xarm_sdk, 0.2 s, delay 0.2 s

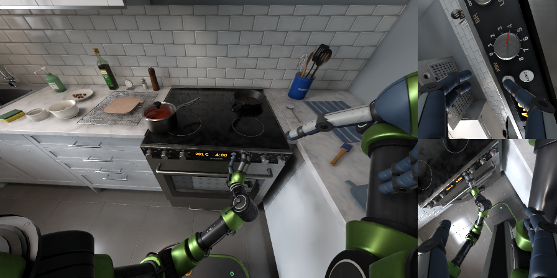R 266 -200 1254, 27 8 -96, -45 -87 -20, 126, tips 0 -75 146, 12 74 147, -12 74 147. L 538 -117 909, 95 -17 25, 30 48 -82, 56, tips 0 37 145, 12 -36 147, -12 -36 147. Camera 114 2 1431, 71 4 -70, 5 -100 0
right.set_servo_cartesian([266.0, -200.3, 1254.3, -168.5, -11.4, -29.7])
right.set_gripper_position(850)
right.move_thumb(0.0, -74.8, 145.6)
right.move_index(11.5, 73.6, 146.7)
right.move_middle(-11.5, 73.6, 146.7)
left.set_servo_cartesian([537.9, -116.7, 909.4, -73.0, 30.5, -91.0])
left.set_gripper_position(375)
left.move_thumb(0.0, 37.0, 145.5)
left.move_index(11.5, -35.7, 146.6)
left.move_middle(-11.5, -35.9, 146.5)

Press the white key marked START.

right.set_servo_cartesian([266.1, -200.2, 1254.3, -168.5, -11.5, -29.7])
left.set_servo_cartesian([515.9, -116.5, 909.9, -72.9, 30.5, -91.0])
left.set_gripper_position(379)
left.move_thumb(0.0, 37.1, 145.6)
left.move_index(11.5, -35.2, 146.8)
left.move_middle(-11.5, -36.1, 146.4)
